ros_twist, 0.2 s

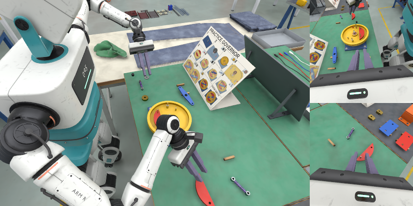R 544 -249 72, 50 -40 -77, -63 -78 0, 30. L 350 252 158, 19 -74 -65, -97 -25 0, 16. Base. Camera 359 -446 735, 3 65 -76, 100 -5 0

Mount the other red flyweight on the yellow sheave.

right_twist: {linear: {x: 0.004, y: 0.001, z: -0.017}, angular: {x: 0.02, y: 0.07, z: -0.45}}
right_gripper: {position: 0.030}
left_twist: {linear: {x: 0.000, y: 0.000, z: 0.000}, angular: {x: -0.01, y: 0.00, z: 0.02}}
left_gripper: {position: 0.016}
cmd_vel: {linear: {x: 0.000, y: 0.000}, angular: {z: 0.00}}
